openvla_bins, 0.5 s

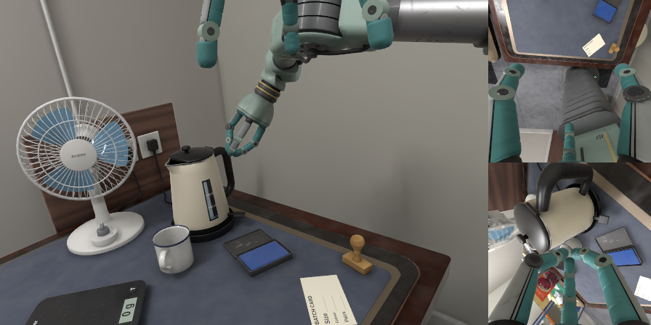R -28 -33 789, -51 82 26, 67 56 -49, 6, tips 0 -11 147, 9 6 147, -9 5 147. L 44 -115 299, 11 93 34, 16 -36 92, 142, tips 0 82 147, 71 -41 147, -71 -41 147. Camera 462, -11 -93 -34

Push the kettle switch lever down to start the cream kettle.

133 203 157 128 128 128 10 128 128 128 128 128 128 128 128 128 128 128 128 128 128 128 255 128 128 128 128 128 128 128 128 128
